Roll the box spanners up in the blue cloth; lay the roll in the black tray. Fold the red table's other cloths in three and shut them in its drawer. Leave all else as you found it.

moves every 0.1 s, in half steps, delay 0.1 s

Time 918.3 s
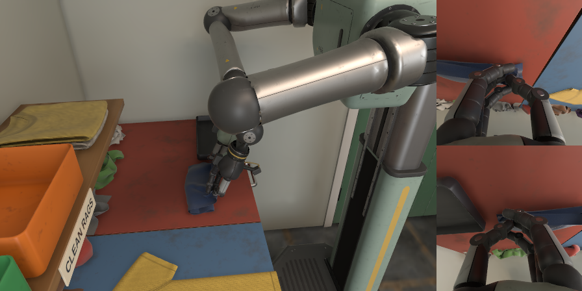C533 R497662481456590501502502400000t500498642i523498643m500513648r477497643e502560540 L499663439456590501504502400000t500502642i523500643m500487648r477501643e511560377

R508502499500500513500 L508502499498500513500e496508518
R508502499501500508500 L506502500501500508500e497502511
L504500501
R504498499501500502500m500484494 L504498501501500502500
hold
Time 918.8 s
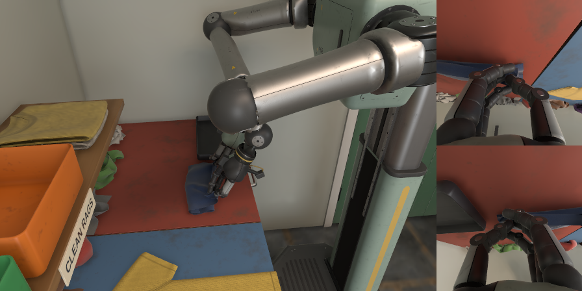C533 R498662481450587501502502400000t500498642i523498643m500513648r477497643e501562536 L500663439450587500504503400000t500502642i523500643m500487648r477501643e510561380

R502498499
L502498499
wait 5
L502500499
R504500501t500505497i500503501m500488496r500503501 Lt500494496i500498501m500513495r500498501
Rt500496501i500509503m500494498r500509503 L504500499t500503500i500493503m500507497r500492503
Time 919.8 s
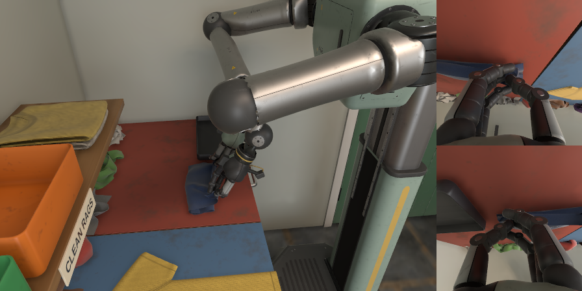C533 R498662481450587501502502400000t500498642i523498643m500513648r477497643e501562536 L500663439450587500504503400000t500502642i523500643m500487648r477501643e510561380

R502500499t500490502i500512503m500498498r500513503 Lt500510502i500489503m500503498r500489503
Rt500489503i500510503r500511503 Lt500510503i500491503r500489503
Rt500490502 Lt500510503i500494502
Rt500494501i500503501 Lt500505502r500497501
Rt500498500 Lt500502500
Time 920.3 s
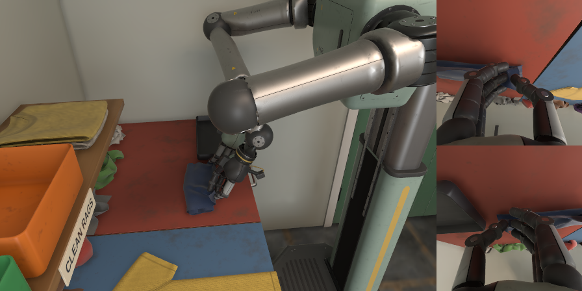C533 R498662481450587501502502400005t500488645i523510646m500511646r477510647e501562536 L500663438450587500504503400005t500512645i523490646m500489646r477489646e510561380

Rt500499500i500502500m500502500r500502500 Lt500501500i500498500m500498500r500498500
Rt500499500i500503500r500503500 Lt500502500i500497500m500497500r500498500
R504500499i500502500 L503500501t500501500i500498500m500498500
Rt500497500i500504500m500504501r500504500 Lt500504500i500496500m500496500r500496500
R504502501t500499500i500502500m500502501r500502500 Lt500501500i500499500m500499500r500499500
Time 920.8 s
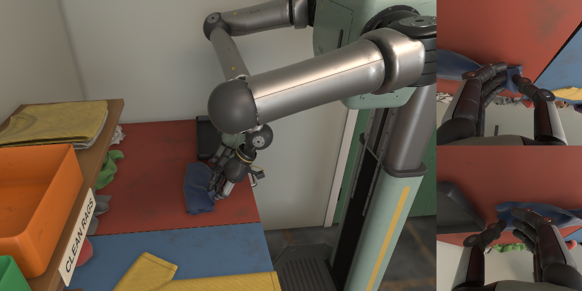C533 R498663481450587501502502400010t500485645i523513647m500513646r477513647e501563536 L500664439450587500504503400010t500515645i523487647m500487646r477487647e510562380

Rt500496500i500504500m500504500r500504500 L504500499t500504500i500496500m500496500r500496500
Rt500499500i500501500m500501500r500501500 Lt500501500i500499500m500499500r500499500
R502500499t500495500i500504500m500504500r500504500 L502502499t500505500i500496500m500495500r500496500
R504502499t500499500i500501500m500501500r500501500 Lt500501500i500499500m500499500r500499500
Rt500495500i500504500m500504500r500504500 Lt500504500i500496500m500496500r500496500
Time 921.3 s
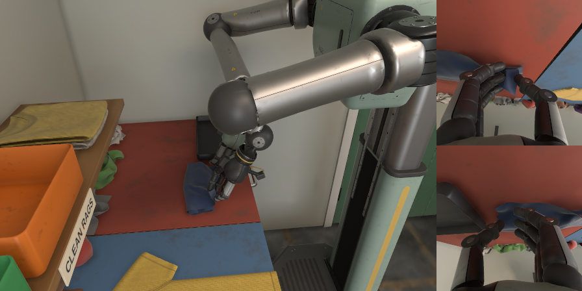C533 R498663481450587501502502400017t500482645i523517647m500517647r477517647e502563536 L500664439450587500504503400017t500518645i523483647m500483646r477483647e510562380

R502500499t500499500i500501500m500501500r500501500 L504500501t500501500i500499500m500499500r500499500
R502500499t500496500i500504500m500504500r500504500 Lt500504500i500496500m500496500r500496500
Rt500494500i500506500m500506500r500506500 Lt500506500i500494500m500494500r500494500
R504500499 Lt500506500
hold
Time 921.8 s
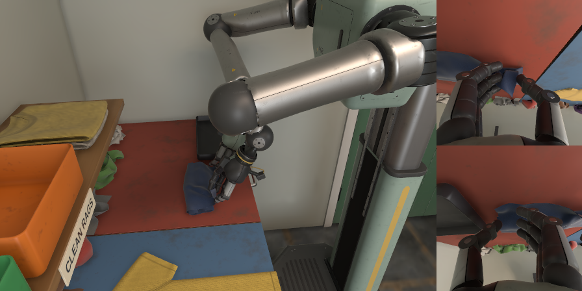C533 R498664481450587501502502400027t500477645i523522647m500522647r477522647e502563536 L500665439450587500504503400027t500523645i523478647m500478646r477478647e510562380

hold
hold
Rt500498500i500501500m500501500r500501500 Lt500502500i500499500m500499500r500499500
L502500499
Ri500501500m500501500 Li500499500m500499500r500499500
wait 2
R503500501
hold
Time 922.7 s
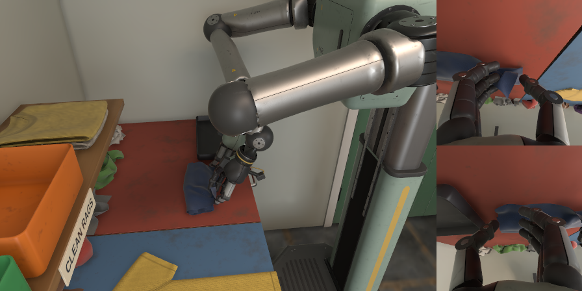C533 R498664481450587501502502400035t500473645i523525647m500525647r477525647e502564536 L500665439450587500504503400035t500527645i523475647m500475647r477475647e510562380

hold
hold
R504494501 L508498499
R507492502499500498500 L515500499499500498500
R507490502499500496500 L521500499499500496500
R508488504501500496500 L523500501499500496500
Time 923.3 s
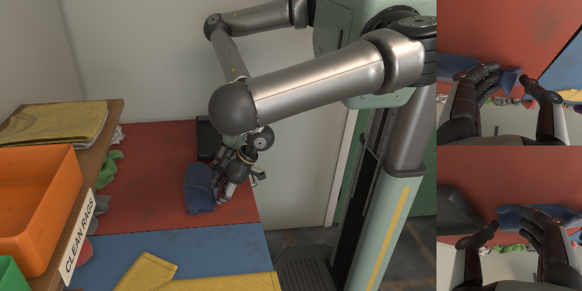C533 R499663482451587501502502400035t500473645i523525647m500525647r477525647e502563537 L501665438451587500504502400035t500527645i523475647m500475647r477475647e510563380

R508484504501500496500 L525500500501500496500
R509484503500500494500e499480509 L527502499500500494500
R509486503500500494500 L529502499500500494500
R510486505500500494500 L529500499500500494500
R508484506498500494500 L524498496500500494500
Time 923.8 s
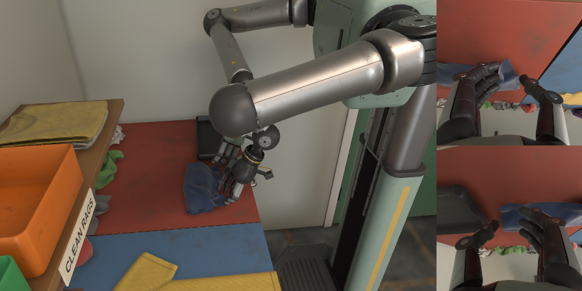C533 R501660483455589501502502400035t500473645i523525647m500525647r477525647e502559539 L508665438455589500504502400035t500527645i523475647m500475647r477475647e511564381

R506484506500500494500i500501500m500501500r500501500 L519494494500500494500i500499500m500499500r500499500
R507486508500500494500 L511488488499500492500
R505486509499502492500t500499500 L505484484499500490500t500501500
R501486508501502489500 L500480481499500490500r500499500
R499486509501500489500i500501500m500501500r500501500 L498478482501500489500i500499500m500499500
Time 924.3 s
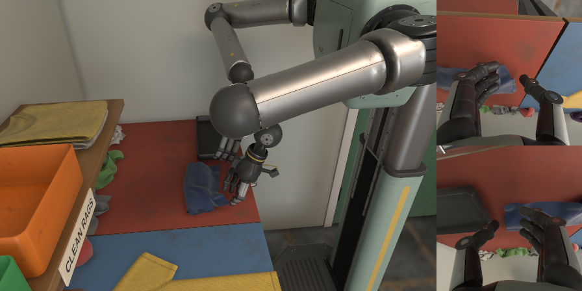C533 R502657485461592500502501400036t500473645i523526647m500526647r477526647e503556544 L512664436462592500504501400036t500528645i523474647m500474647r477474647e511562378

R499488511501500489500 L498478482501500489500
R499486511499500490500 L498478480501500489500r500499500
R499486509499500490500t500499500i500501500m500501500r500501500 L498478480501500489500t500501500i500499500m500499500e508472468
R499488511501500489500 L498480482499500490500
R499488509501500489500 L498480482499500490500r500499500
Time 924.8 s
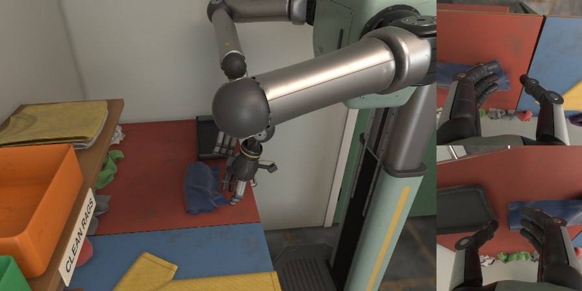C533 R501654488471596500502501400037t500472645i523527647m500527647r477527647e505552551 L511658431471596500503502400038t500528645i523473647m500473647r477473647e513556368

R499488509499498490500 L499482484501500489500
R500490506499500492500 L498484488499498492500
R500492506500500494500 L499488490
L500492494499500498500
hold
